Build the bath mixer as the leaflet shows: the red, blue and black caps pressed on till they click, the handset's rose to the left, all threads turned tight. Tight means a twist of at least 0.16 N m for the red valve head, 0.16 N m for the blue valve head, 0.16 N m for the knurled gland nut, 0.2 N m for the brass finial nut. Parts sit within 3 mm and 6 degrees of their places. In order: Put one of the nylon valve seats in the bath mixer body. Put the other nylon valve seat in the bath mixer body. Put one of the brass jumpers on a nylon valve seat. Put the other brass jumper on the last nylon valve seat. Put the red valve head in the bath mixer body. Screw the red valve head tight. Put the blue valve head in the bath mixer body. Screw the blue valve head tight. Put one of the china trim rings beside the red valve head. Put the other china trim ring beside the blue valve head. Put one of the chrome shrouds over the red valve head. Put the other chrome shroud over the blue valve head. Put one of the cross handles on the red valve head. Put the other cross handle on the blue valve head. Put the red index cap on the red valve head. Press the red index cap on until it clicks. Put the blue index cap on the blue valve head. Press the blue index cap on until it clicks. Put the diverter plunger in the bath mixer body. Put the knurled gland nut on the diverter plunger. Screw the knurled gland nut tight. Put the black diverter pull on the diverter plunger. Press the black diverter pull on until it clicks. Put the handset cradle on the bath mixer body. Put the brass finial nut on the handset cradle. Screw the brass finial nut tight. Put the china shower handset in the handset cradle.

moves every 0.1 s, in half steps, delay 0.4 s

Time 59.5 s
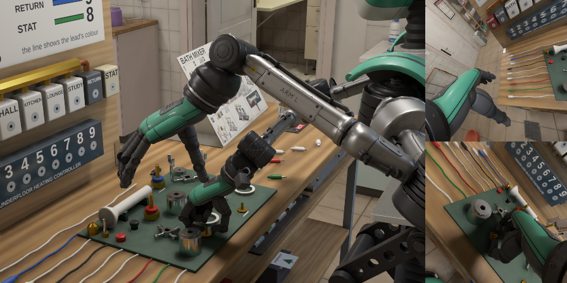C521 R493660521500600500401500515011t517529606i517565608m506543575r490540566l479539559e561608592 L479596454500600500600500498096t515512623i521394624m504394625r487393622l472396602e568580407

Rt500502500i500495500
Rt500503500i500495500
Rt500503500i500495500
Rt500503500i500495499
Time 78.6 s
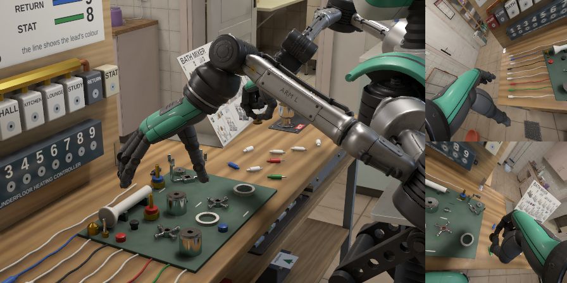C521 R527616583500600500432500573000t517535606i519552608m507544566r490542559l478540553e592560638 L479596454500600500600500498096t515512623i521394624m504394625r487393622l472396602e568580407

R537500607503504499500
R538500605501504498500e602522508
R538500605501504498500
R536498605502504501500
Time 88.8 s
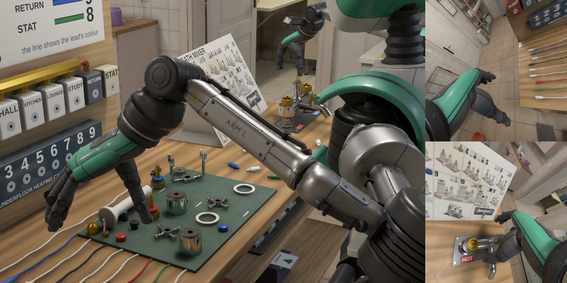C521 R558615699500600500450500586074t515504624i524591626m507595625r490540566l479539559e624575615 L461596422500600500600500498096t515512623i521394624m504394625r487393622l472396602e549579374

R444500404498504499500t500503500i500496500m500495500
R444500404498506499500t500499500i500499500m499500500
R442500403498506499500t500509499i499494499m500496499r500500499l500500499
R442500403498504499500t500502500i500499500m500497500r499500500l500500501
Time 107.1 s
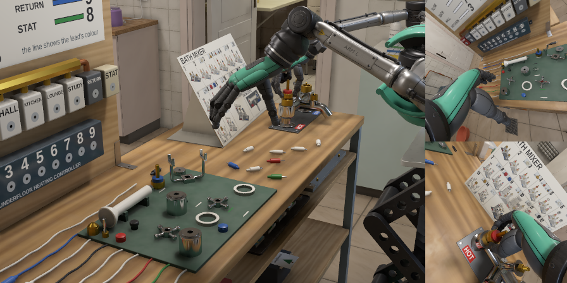C521 R559634697500600499402500519027t514525624i524567625m507568625r490543556l478542551e664573714 L514596519500600500600500498096t515512623i521394624m504394625r487393622l472396602e603579472

R500498500503606499500
R499498502503606499500e398496474
R500498500501608498500
R500498500501608498500e407500463
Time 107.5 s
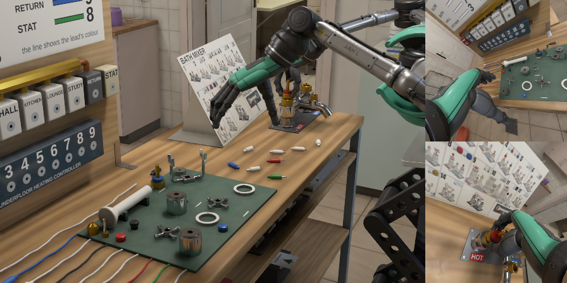C521 R559634697499600499441500581027t515525624i524567625m507568625r490543556l478542551e650571713 L514596519500600500600500498096t515512623i521394624m504394625r487393622l472396602e603579472

R500498500501606498500e413474454
R500498500501604496500e425458451
R500496500501574496500e445464459
R500496500501534498500
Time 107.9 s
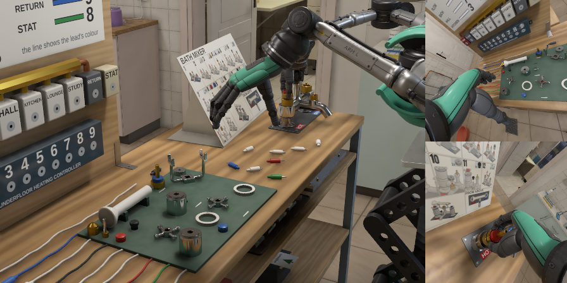C521 R559634698499600499516501599027t515525624i524567625m507568625r490543556l478542551e631571708 L514596519500600500600500498096t515512623i521394624m504394625r487393622l472396602e603579472

hold
hold
hold
hold
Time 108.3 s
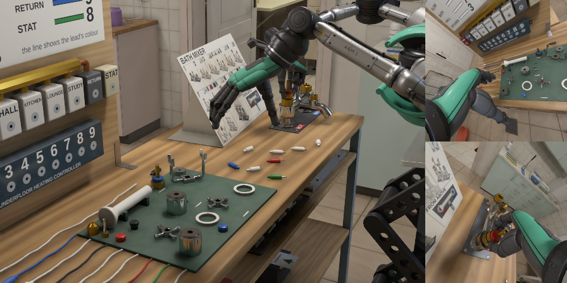C521 R559634698500600500564500577027t515525624i524567625m507568625r490543556l478542551e620564700 L514596519500600500600500498096t515512623i521394624m504394625r487393622l472396602e603578472

hold
R502494501
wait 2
R500496500t501511497i499496499m499494498
R500496500500498500500t500503500i500499500m500499500
R500498500500494500500t500499500i500501500m500501500
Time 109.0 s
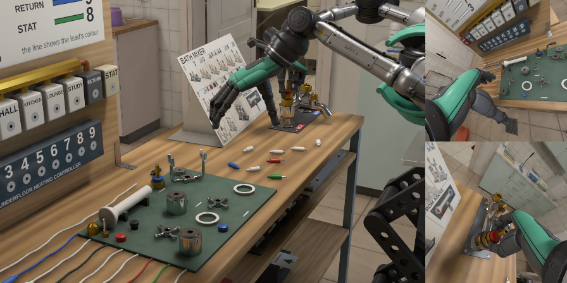C521 R559634698500600500564500577027t516525624i524567625m507567625r490543556l478542551e620565700 L514596519500600500600500498096t515512623i521394624m504394625r487393622l472396602e603578472

R502498501500484500500t500499500i500501500m501501500
R502500501500450500500t500499500i500502500m500502500
R500500500500412500500t500498500i500503500m500503500e550480526 Le502500501
R502498501501394498500t500495500i500506500m500506500r500499502l500499501
R502500501501390498500r500500504l501498504e581486535
R500498500500390500500t500497500m500503500r500499503l500499503 Le498504499
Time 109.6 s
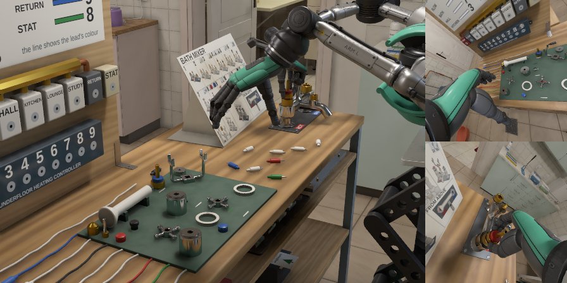C521 R559634698500600500556500583031t516522625i524569625m507569625r490543556l478542551e623564702 L514596519500600500600500498096t515512623i521394624m504394625r487393622l472396602e603578472

R503500499500392500500t499500500r500498506l501498505
R503500499498392499500l500500503
R502502501498392499500r500499505l500500503
R502502501497398501500r500500502l500500502e584520512
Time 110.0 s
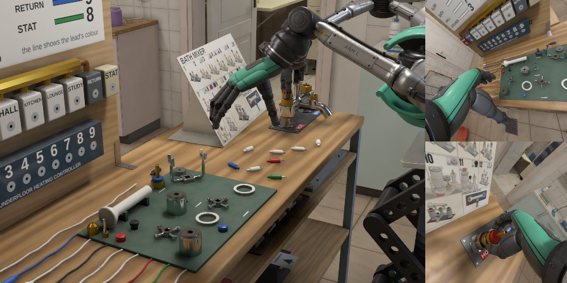C521 R559634698500600500481500598041t516518625i524574625m507575626r490542559l478541554e639560709 L514596519500600500600500498096t515512623i521394624m504394625r487393622l472396602e603579472

R502502501497404501500r500500502
R499498502497412501500
R499500502498420499500l501500501
R499500502498424499500
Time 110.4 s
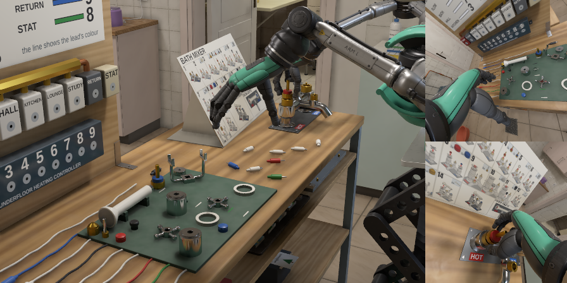C521 R559634698501600500416501554042t515518625i524575625m507575626r490540565l478540558e659565713 L514596519500600500600500498096t515512623i521394624m504394625r487393622l472396602e603579472

R499500502497424501500l501499501e494530504 Le500500500
R499500502497420501500
R501502503498418499500
R498500499498408499500
